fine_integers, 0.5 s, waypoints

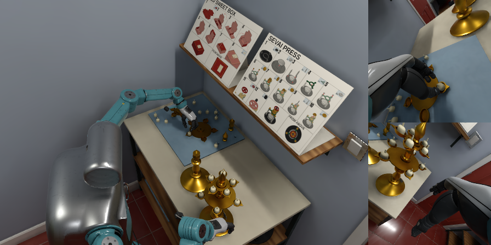R 455 -233 272, 0 0 -100, 95 30 0, 96, tips 15 -12 123, 21 106 124, 4 106 125. L 543 509 69, -2 -4 -100, -73 68 -2, 25, tips 15 -25 125, 24 -64 126, 6 -65 125. Base. Camera 244 -688 1347, 15 69 -71, 97 -23 -1
45457,-23272,27162,18593,25312,-52,9600,1502,-1202,12308,2121,10563,12425,405,10632,12533,54294,50869,6894,12322,-28490,505,2493,1506,-2479,12489,2429,-6435,12634,630,-6509,12549,0,0,0

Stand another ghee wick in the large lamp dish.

45442,-23272,27176,18591,25308,-51,9600,1500,-1198,12308,2123,10560,12426,403,10630,12534,52382,54512,11409,16930,-26111,543,3758,1494,-2098,12486,2350,-7374,12533,629,-7306,12552,-5,26,-2
